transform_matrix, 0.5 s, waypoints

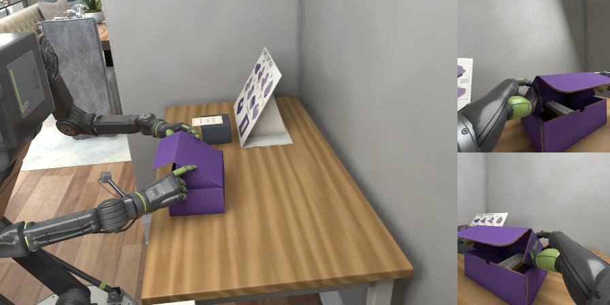R 477 -94 92, 35 76 -55, 79 7 60, 0, tips 32 77 95, 30 112 120, 6 40 64, -10 38 59, -22 37 55. L 482 128 92, 36 -76 -54, -78 8 -63, 0, tips 32 -78 95, 29 -111 121, 5 -40 64, -10 -38 59, -22 -37 54. Base. Camera 621 -1114 701, 0 89 -45, 100 -3 -6
right matrix: -0.500 0.793 0.348 0.477 0.643 0.070 0.763 -0.094 0.581 0.605 -0.545 0.092; gripper: 0.000; thumb: 0.032 0.077 0.095; index: 0.030 0.112 0.120; middle: 0.006 0.040 0.064; ring: -0.010 0.038 0.059; little: -0.022 0.037 0.055
left matrix: -0.522 -0.775 0.356 0.482 -0.644 0.084 -0.761 0.128 0.560 -0.626 -0.543 0.092; gripper: 0.000; thumb: 0.032 -0.078 0.095; index: 0.029 -0.111 0.121; middle: 0.005 -0.040 0.064; ring: -0.010 -0.038 0.059; little: -0.022 -0.037 0.054
base: 0.000 0.000 0.000

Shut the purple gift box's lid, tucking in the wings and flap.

right matrix: -0.506 0.792 0.342 0.469 0.646 0.085 0.759 -0.091 0.572 0.605 -0.554 0.080; thumb: 0.034 0.075 0.098; index: 0.028 0.107 0.122
left matrix: -0.527 -0.776 0.348 0.476 -0.644 0.097 -0.759 0.125 0.555 -0.624 -0.550 0.082; thumb: 0.034 -0.075 0.098; index: 0.029 -0.110 0.121; ring: -0.010 -0.037 0.059; little: -0.022 -0.037 0.055
